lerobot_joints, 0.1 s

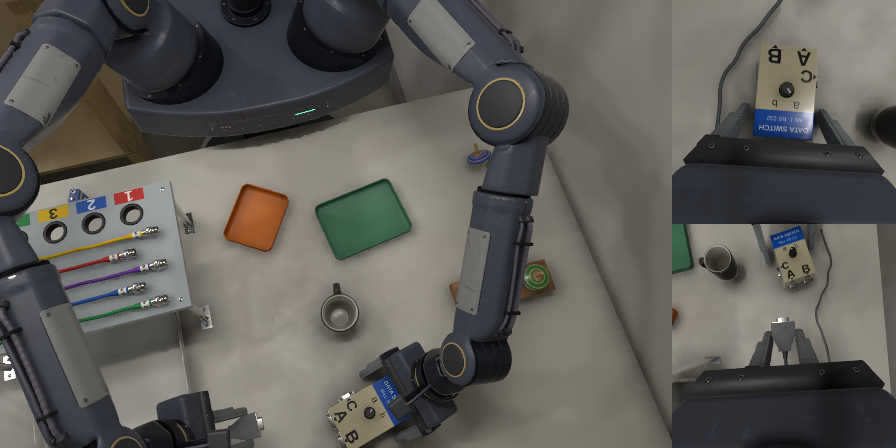R joints 13 68 29 44 -18 73 -88, 661 -135 128, -2 50 -87, 100 4 0, 32. L joints 11 77 23 50 -16 49 -72, 675 77 20, 13 -49 -86, -96 -26 0, 98. Torso joints 575. Base. Camera 663 -10 910, -32 9 -94, 23 97 1
{"right_j1.pos": 13.4, "right_j2.pos": 68.4, "right_j3.pos": 29.1, "right_j4.pos": 43.9, "right_j5.pos": -18.1, "right_j6.pos": 72.6, "right_j7.pos": -87.9, "right_grip.pos": 29, "left_j1.pos": 10.7, "left_j2.pos": 76.8, "left_j3.pos": 22.8, "left_j4.pos": 49.9, "left_j5.pos": -16.3, "left_j6.pos": 48.5, "left_j7.pos": -72.5, "left_grip.pos": 89, "t1.pos": 574.9, "forward.pos": 0.0, "left.pos": 0.0, "turn_left.pos": 0.0}

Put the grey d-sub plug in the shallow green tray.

{"right_j1.pos": 13.7, "right_j2.pos": 66.7, "right_j3.pos": 29.1, "right_j4.pos": 48.3, "right_j5.pos": -18.0, "right_j6.pos": 69.9, "right_j7.pos": -86.6, "right_grip.pos": 0, "left_j1.pos": 11.0, "left_j2.pos": 75.3, "left_j3.pos": 22.9, "left_j4.pos": 51.1, "left_j5.pos": -16.2, "left_j6.pos": 48.8, "left_j7.pos": -72.3, "left_grip.pos": 89, "t1.pos": 575.0, "forward.pos": 0.1, "left.pos": 0.0, "turn_left.pos": 0.0}
